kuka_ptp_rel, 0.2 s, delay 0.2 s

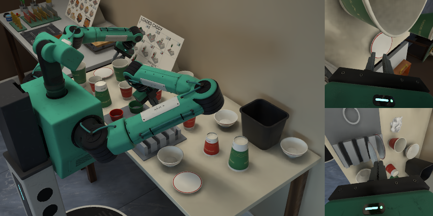R joints 114 31 -95 132 -91 93 13, 438 -99 198, 38 -13 -92, 92 -4 38, 2. L joints 100 40 -122 54 94 -109 -118, 638 538 81, -52 37 -78, -63 45 63, 20. Torso joints 533. Camera -394 -1207 1191, 50 64 -59, 77 -64 -5

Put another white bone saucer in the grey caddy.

R: PTP_REL {A1 -0.01, A2 -0.02, A3 -0.01, A4 -0.06, A5 0.00, A6 0.00, A7 -0.04}
R: GRIP(0.0)
L: PTP_REL {A1 -0.18, A2 -0.18, A3 0.02, A4 -0.37, A5 -0.01, A6 0.07, A7 -0.17}
